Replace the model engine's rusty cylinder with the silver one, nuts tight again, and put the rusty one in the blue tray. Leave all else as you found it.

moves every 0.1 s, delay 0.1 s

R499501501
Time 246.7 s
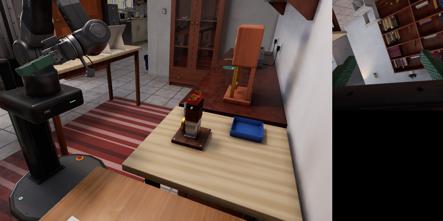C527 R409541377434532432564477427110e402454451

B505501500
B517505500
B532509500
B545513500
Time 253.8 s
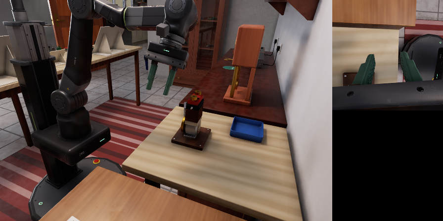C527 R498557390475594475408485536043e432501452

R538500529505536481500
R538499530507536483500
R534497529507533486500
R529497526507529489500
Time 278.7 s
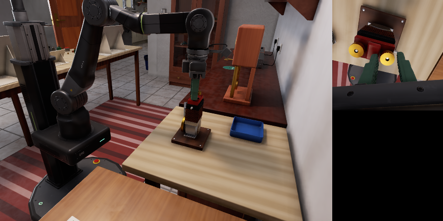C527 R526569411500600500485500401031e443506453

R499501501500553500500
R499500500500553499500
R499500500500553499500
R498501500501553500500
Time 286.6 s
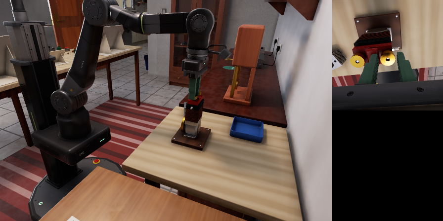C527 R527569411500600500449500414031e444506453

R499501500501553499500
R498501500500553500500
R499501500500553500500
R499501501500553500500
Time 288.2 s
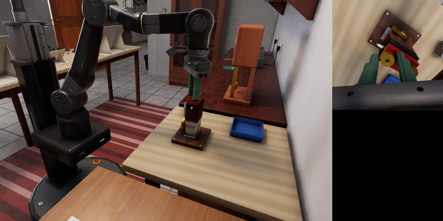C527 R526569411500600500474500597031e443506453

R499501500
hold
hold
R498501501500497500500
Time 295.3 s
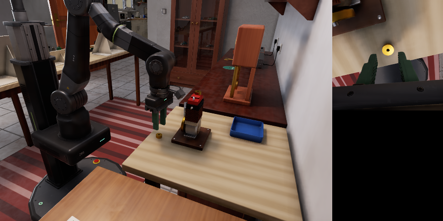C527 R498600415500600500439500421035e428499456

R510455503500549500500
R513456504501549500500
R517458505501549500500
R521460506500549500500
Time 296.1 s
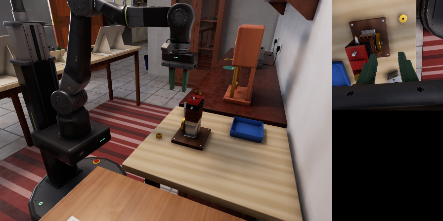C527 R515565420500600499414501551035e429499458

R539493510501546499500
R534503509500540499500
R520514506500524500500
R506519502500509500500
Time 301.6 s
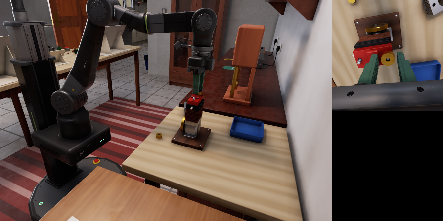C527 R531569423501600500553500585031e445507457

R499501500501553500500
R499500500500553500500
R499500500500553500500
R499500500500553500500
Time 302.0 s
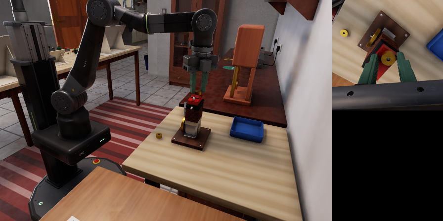C527 R532569423500600500597500524031e445507457

R499501500500553500500
R499501500500553500500
R499501500500553500500
R499500500500553500500
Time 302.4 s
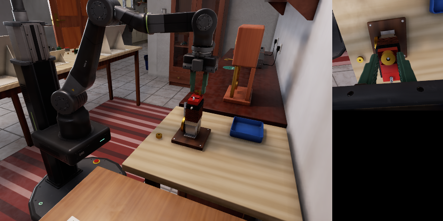C527 R532569423500600500585500448031e445507457

R499500500500553499500
R499500500500553499500
R499501500501553500500
R499501500501553500500
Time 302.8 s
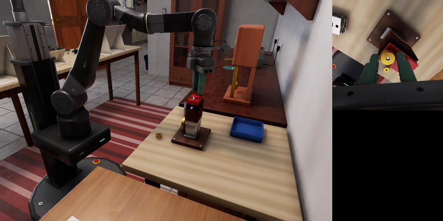C527 R532569423501600499524499403031e445507457

R499501500500553500500
R498500500500553500500
R499501500500553500500
R499500500500553500500
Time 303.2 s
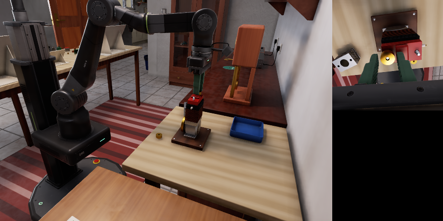C527 R532569423500600500448500415031e445507457

R499500501500553499500
R499500500500553499500
R498501500501553500500
R499501500501553500500
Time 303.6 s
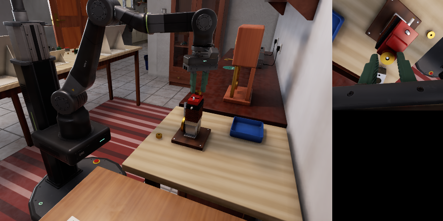C527 R532569423500600499403500476031e445507457

R499501500500553499500
R499500500500553499500
R499500500500553500500
R499501500500553500500
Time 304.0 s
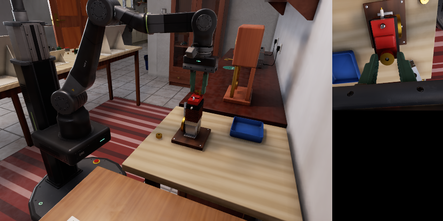C527 R532569423501600500415501552031e445507457

R499501500500549500500
R498500500500531500500
R499500500500512500500
hold
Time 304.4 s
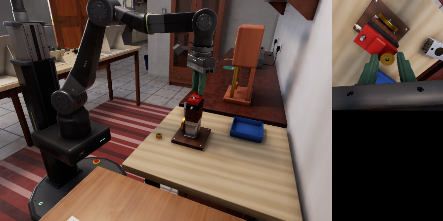C527 R532569423500600500464500593031e445507457

R499501500500500499469
hold
hold
hold
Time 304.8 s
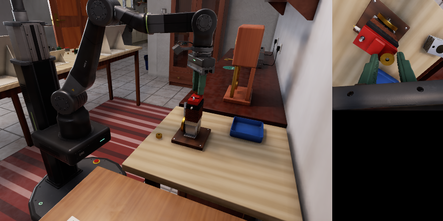C527 R532570423501600500466501594031e445507457

hold
hold
R499500500500496500500
R499500500500478500500
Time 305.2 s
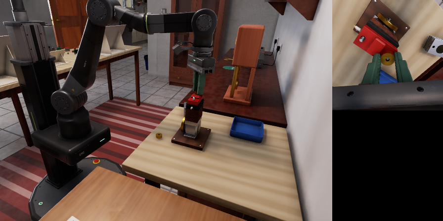C527 R532570423501600500466501594023e445507457

R499500500500458500500
R498500500500449500500
R498500500500448500500
R498500501500447500500
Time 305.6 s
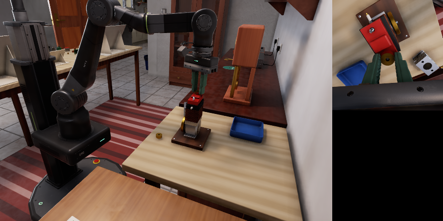C527 R532570423501600500424501565023e445507457

R498500501499447500500
R498500501499447500500
R498500501500447500500
R498500501500447501500
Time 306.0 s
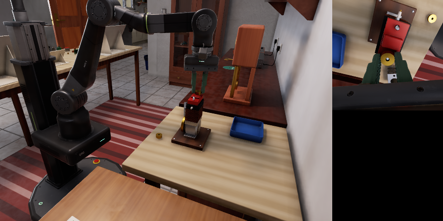C527 R532570423501600500400501493023e445507457

R498500500500447501500
R498500500500446500500
R498500500500446500500
R498500500499447500500
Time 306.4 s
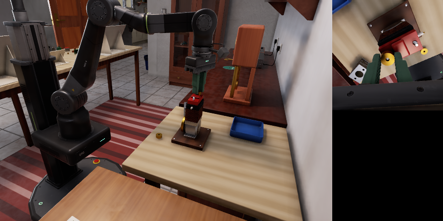C527 R532569423501600500435501424023e445507457

R498500500499447500500
R498500500499447501500
R498500500499447501500
R498500500499447500500
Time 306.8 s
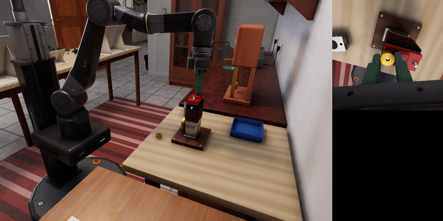C527 R532569423501600500507500400023e445507457

R498500500499447500500
R498500500499447500500
R498500500499447500500
R498500500499447500500
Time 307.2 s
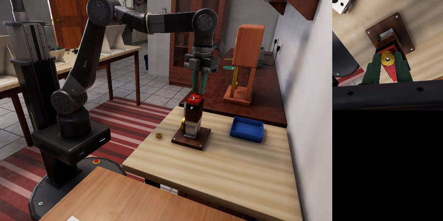C527 R532569423500600500576500434023e445507457

R498500500499447500500
R498500500500447500500
R498500500500447500500
R498500500500447500500
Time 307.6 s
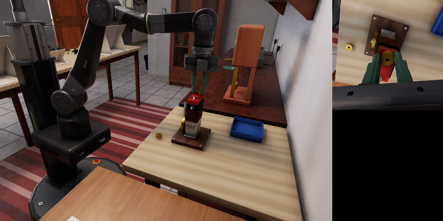C527 R532569423500600500600500507023e445507457

R498500500500447500500
R498500500500447500500
R498500500500450500500
R498500500500468500500
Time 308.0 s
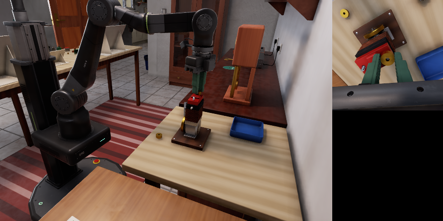C527 R532569423500600500566500575023e445507457

hold
hold
hold
R499500500500500500514
R499500500500500500508
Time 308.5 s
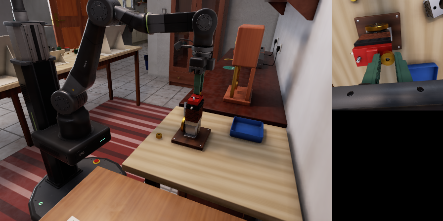C527 R532569423500600500542500591023e445507457

hold
hold
hold
hold
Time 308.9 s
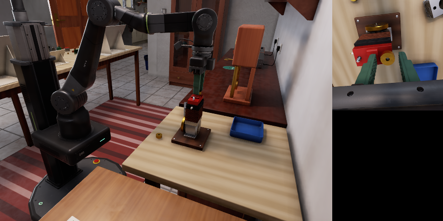C527 R532569423500600500542500591031e445507457

R498501500500512500500
R498501500500533500500
R499500500500548499500
R499500500500552499500
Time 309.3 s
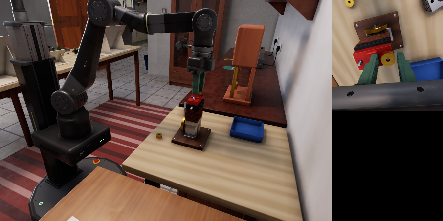C527 R532569423500600500561500580031e445507457

R499500500500553500500
R499501500500553500500
R499501500500553500500
R499501500501553500500
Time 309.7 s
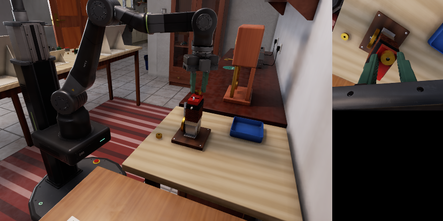C527 R532569423500600500599500514031e445507457

R499501500501553500500
R499501500500553500500
R498500501500553500500
R499500501500553500500
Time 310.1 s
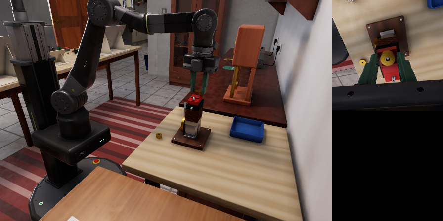C527 R532570423500600500580500440031e445507457

R499500500500553500500
R499501500500553500500
R498501500500553500500
R499500500501553499500
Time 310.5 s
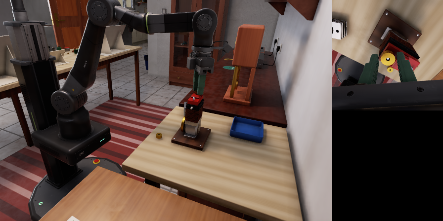C527 R532569423500600500514500401031e445507457

R499500500501553499500
R499500499500553500500
R499501500500553500500
R499501500500553500500
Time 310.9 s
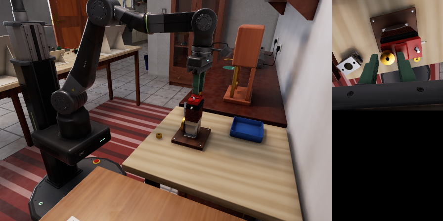C527 R532569423500600500440500420031e445507457

R498500500501553500500
R499501500501553500500
R499501500500553500500
R499501500500553500500
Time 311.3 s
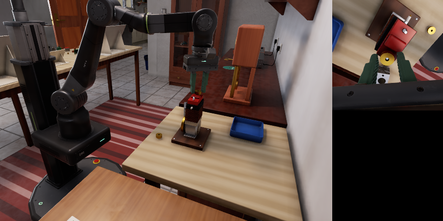C527 R532569423500600500401500486031e445507457

R499500500500553499500
R499500500500553499500
R498500501500553500500
R499501500500553500500
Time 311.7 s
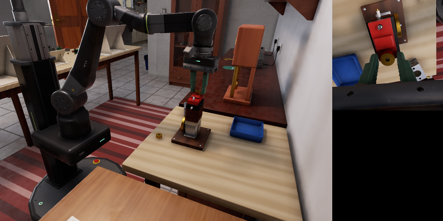C527 R532569423501600500420500560031e445507457

R499501500500541500500
R499501500500521500500
hold
R499500500
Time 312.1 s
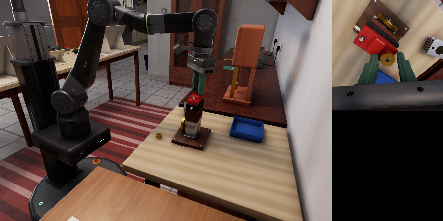C527 R532570423500600500466500594031e445507457

R499500500500499499469
hold
R498500500500500500500
hold
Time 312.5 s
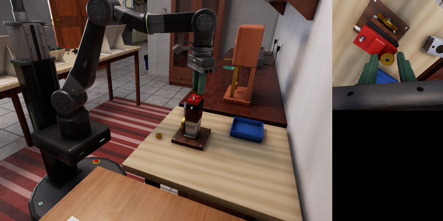C527 R532570423501600500466500594031e445507457

hold
hold
R499501500500488500500
R499501500500467500500
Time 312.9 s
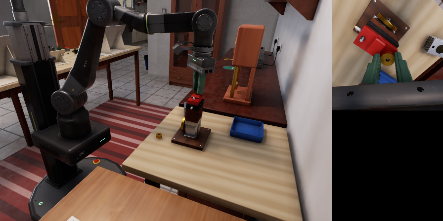C527 R532569423500600500466500594023e445507457

R499501500500452500500
R499501500500448500500
R499501501500447500500
R499501501499447500500
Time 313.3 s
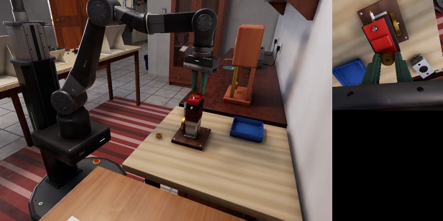C527 R532569423500600500418500558023e445507457

R498501501499447500500
R498501501500447500500
R498501501500447500500
R498501501500447500500
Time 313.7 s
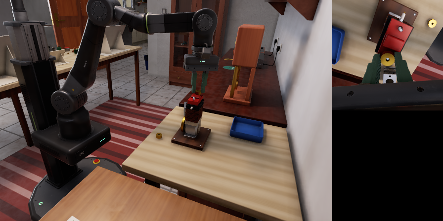C527 R532569423500600500401500483023e445507457

R498501501500447500500
R498501501500447501500
R498501501500447501500
R498501500500447501500
